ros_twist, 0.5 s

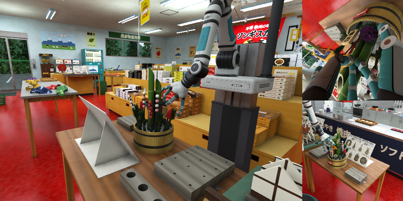R 475 -93 978, 26 -62 -74, 96 27 11, 0, tips 0 -6 145, 89 -29 145, 6 7 148, -6 7 146, -90 -30 144. Base. Camera 1084 580 1190, -58 -78 -22, -80 59 2

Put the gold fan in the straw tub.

twist: {linear: {x: -0.001, y: 0.001, z: -0.013}, angular: {x: 0.00, y: 0.00, z: 0.00}}
gripper: {position: 0.016}
thumb: {thumb_x: 0.000, thumb_y: 0.000, thumb_z: 0.000}
index: {index_x: 0.000, index_y: 0.000, index_z: 0.000}
middle: {middle_x: 0.000, middle_y: 0.000, middle_z: 0.000}
ring: {ring_x: 0.000, ring_y: 0.000, ring_z: -0.002}
little: {little_x: 0.000, little_y: 0.000, little_z: 0.000}
cmd_vel: {linear: {x: 0.000, y: 0.000}, angular: {z: 0.000}}
